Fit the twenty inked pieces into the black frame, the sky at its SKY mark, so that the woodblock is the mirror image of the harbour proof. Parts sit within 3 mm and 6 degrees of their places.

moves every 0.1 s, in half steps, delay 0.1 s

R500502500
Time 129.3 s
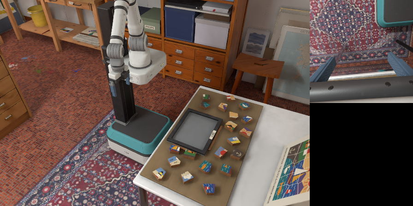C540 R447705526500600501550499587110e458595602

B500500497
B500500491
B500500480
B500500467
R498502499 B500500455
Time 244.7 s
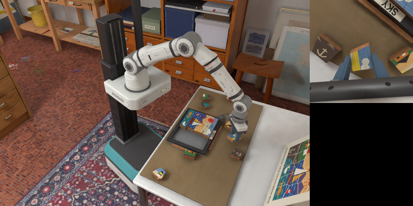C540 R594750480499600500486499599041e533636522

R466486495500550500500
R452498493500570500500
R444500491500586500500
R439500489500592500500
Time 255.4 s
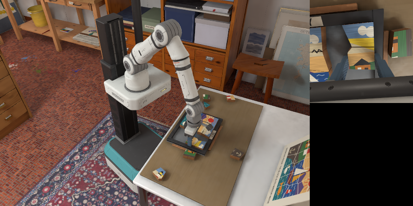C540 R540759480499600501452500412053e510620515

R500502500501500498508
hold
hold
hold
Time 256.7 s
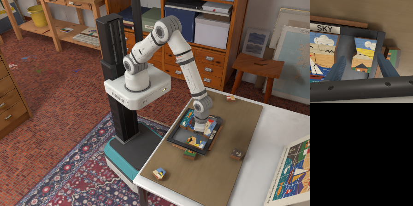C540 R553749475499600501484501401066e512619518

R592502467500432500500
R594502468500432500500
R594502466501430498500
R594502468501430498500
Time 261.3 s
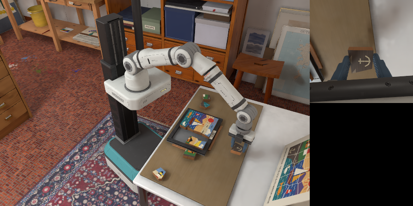C540 R593749460500600500586500449048e531644512

R446498523502430501500
R435502526500416500500
R428502528500408500500
R428502528499406502500
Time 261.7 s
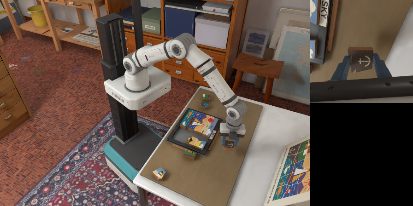C540 R580748465500600501600500505048e525634514

R428502528499404502500
R428502530500404500500
R426502529502406501500
R428502530501406502500
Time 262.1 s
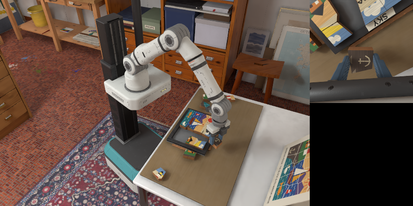C540 R564748471500600501573499568048e517624517

R429502531499404502500
R428502528500404500500
R426502528500406500500
R428502528500406500500
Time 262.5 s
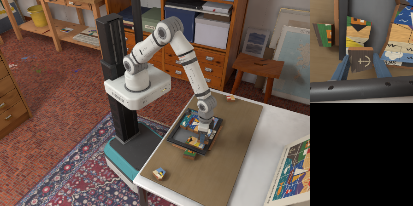C540 R547748478500600501504499600048e510617519

R428504530500404500500
R428506530500404500500
R428510528500404500500
R430512529499406502500
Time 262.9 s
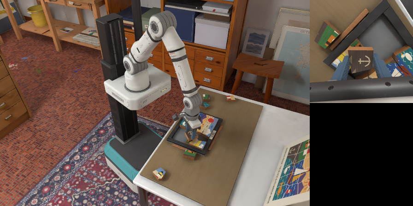C540 R534749484500600501445499584048e503612521

R435512526499414502500
R444512522502426501500
R461510514502448501500
R475508510500468500500
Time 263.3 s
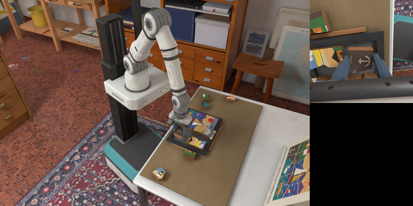C540 R522751488500600502410499544048e498610521

R488504505500484500500
hold
hold
hold
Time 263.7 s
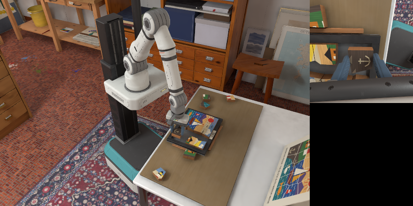C540 R521751489499600502407499538048e498610521

R500506500
R500510500
R500518500
R500524500
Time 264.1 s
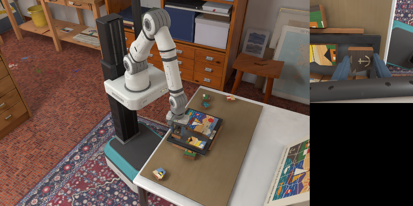C540 R521753489499600502408499538048e498611519

R500528500
R498526499
R498518499
R498512499
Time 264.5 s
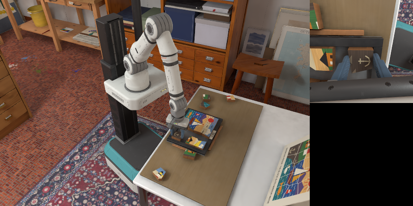C540 R520758489499600502408499538048e500614516

hold
hold
hold
R499502502500500500510
R500502500500500500508
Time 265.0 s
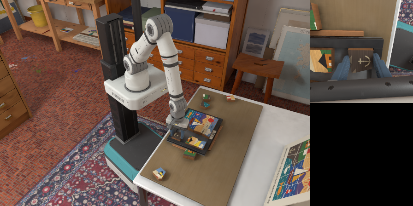C540 R520759489500600502408499538048e501614516

R500502500
hold
hold
hold
R500488500
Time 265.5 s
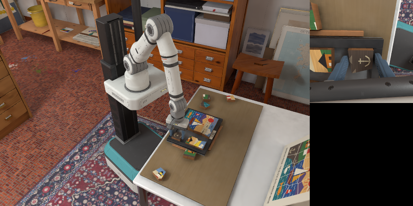C540 R520759489499600502408499538056e501614516

R501472498
R503460490
R510458480500502500511
R520474458
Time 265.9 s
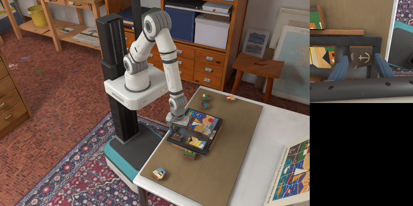C540 R521752487500600501408499538056e497610520

R529492438
R539508419
R543512410
R542514414498502499500
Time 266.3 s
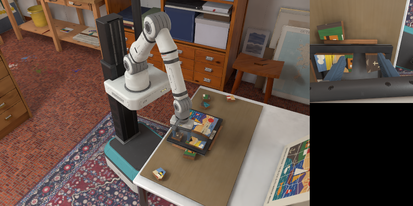C540 R528750473499600502408499539067e500616513

R535514426
R524512449
R515508469
R508504486
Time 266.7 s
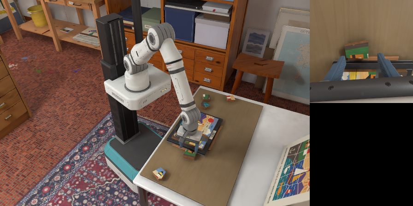C540 R535753459500600501408499540067e503622507

hold
R500502500
hold
R500504500
R500518500
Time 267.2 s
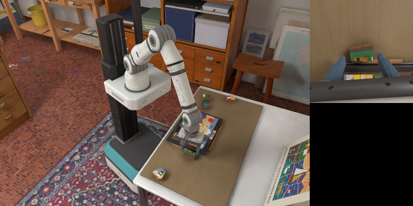C540 R535753458500600501408499540067e503623507

R500532500
R500538500
R500534500
R500520500
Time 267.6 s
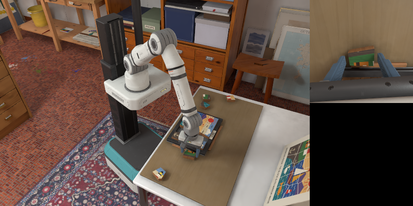C540 R535760459500600501408499540067e505627504

R500508500
hold
R500502500500500500476
R500502500
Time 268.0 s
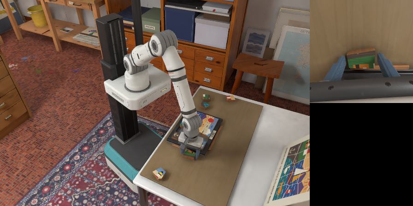C540 R535760458500600501408499540066e505627504

hold
hold
hold
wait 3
R500482500
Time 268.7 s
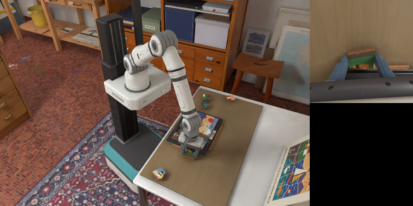C540 R535760458500600501408499540055e505627504

R500464500
R499448504500504500500
R498448508500512500500
R497464518500530500500
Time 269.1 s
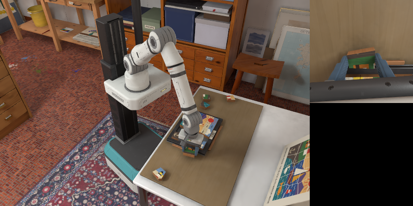C540 R535752459500600501409500542055e503621508

R494486529500550500500
R493498542500572500500
R493500550502586501500
R492504554502592501500
